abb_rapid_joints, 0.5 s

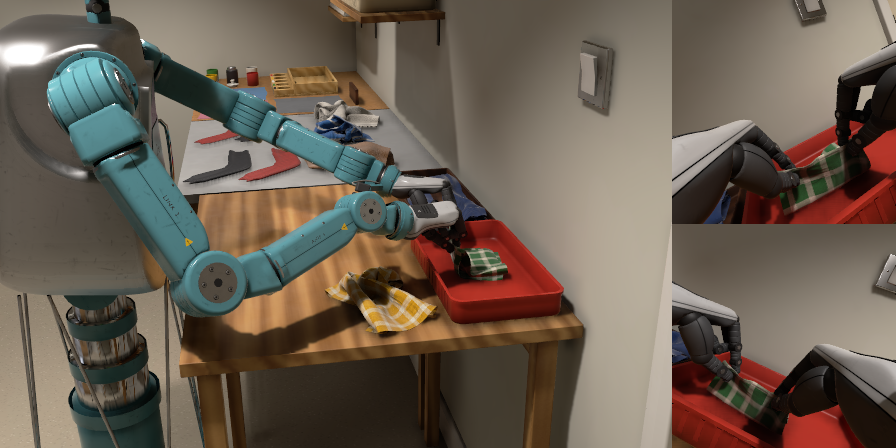R joints 29 19 -26 93 4 -38 46, 637 -146 70, 48 34 -81, 87 -13 47, 0, tips 13 41 125, 16 53 126, 6 45 64. L joints 66 9 -81 62 -4 -26 94, 666 -58 63, 37 -46 -81, -87 13 -47, 0, tips 17 -37 124, 20 -52 126, 6 -45 63. Torso joints 294. Base. Camera 193 -1321 603, 18 91 -37, 98 -21 -3
T_ROB_R: MoveAbsJ [29.5,18.7,-26.3,92.6,3.9,-37.9,46.1], vmax, fine, tool0;
T_ROB_R: g_MoveTo 0.0;
T_ROB_R: Set_thumb [12.7,40.5,125.2];
T_ROB_R: Set_index [16.3,53.1,126.0];
T_ROB_R: Set_middle [6.3,44.7,63.8];
T_ROB_L: MoveAbsJ [65.8,9.1,-80.8,62.0,-4.3,-25.7,94.2], vmax, fine, tool0;
T_ROB_L: g_MoveTo 0.0;
T_ROB_L: Set_thumb [16.7,-37.5,124.4];
T_ROB_L: Set_index [19.9,-51.7,126.0];
T_ROB_L: Set_middle [6.3,-44.6,62.8];
Set_torso [293.8];
Set_base [0.0,0.0,0.0];

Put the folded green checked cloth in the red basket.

T_ROB_R: MoveAbsJ [28.9,19.4,-26.7,93.5,6.1,-40.4,46.1], vmax, fine, tool0;
T_ROB_R: Set_thumb [15.3,50.8,122.2];
T_ROB_R: Set_index [17.3,44.0,122.9];
T_ROB_R: Set_middle [6.4,44.6,63.0];
T_ROB_L: MoveAbsJ [67.6,10.0,-84.8,63.8,0.7,-27.5,94.7], vmax, fine, tool0;
T_ROB_L: Set_thumb [16.9,-54.0,118.5];
T_ROB_L: Set_index [19.5,-35.2,118.8];
T_ROB_L: Set_middle [6.3,-44.6,63.1];
